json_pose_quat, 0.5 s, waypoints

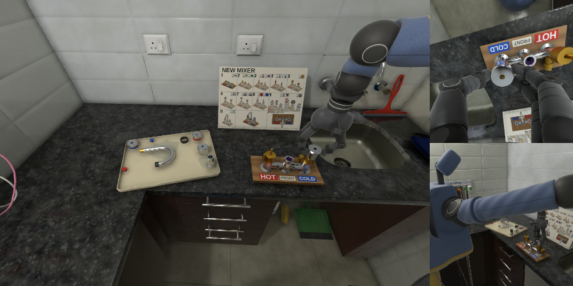R 561 -424 136, 0 0 -100, 43 90 0, 37, tips 0 -31 176, 15 30 178, -15 28 178. Base. Head -6 44. Camera 136 -16 619, 71 -7 -70, -10 -99 0
{"arm": {"position": [0.561, -0.424, 0.136], "rotation": [0.002, 0.222, 0.975, 0.000], "gripper": 0.037, "thumb": [0.000, -0.031, 0.176], "index": [0.015, 0.030, 0.178], "middle": [-0.015, 0.028, 0.178]}, "base": [0.000, 0.000, 0.000], "head": [-0.102, 0.766]}

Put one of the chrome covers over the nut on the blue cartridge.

{"arm": {"position": [0.561, -0.423, 0.127], "gripper": 0.022, "thumb": [0.000, -0.012, 0.170], "index": [0.015, 0.015, 0.174], "middle": [-0.015, 0.013, 0.174]}, "head": [-0.100, 0.766]}
